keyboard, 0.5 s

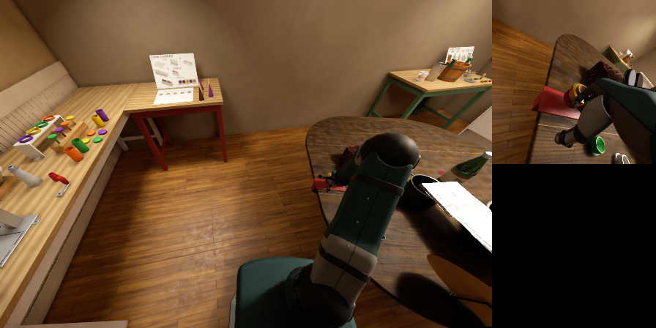R 471 760 537, 0 100 0, 53 0 85, 42, tips 15 4 124, 16 79 126, 6 44 74. Base. Camera 845, 0 74 68, 100 0 0

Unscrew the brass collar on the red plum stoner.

> d28 w9 e2 z10 index 0 12 -2 B 0 0 -0.1
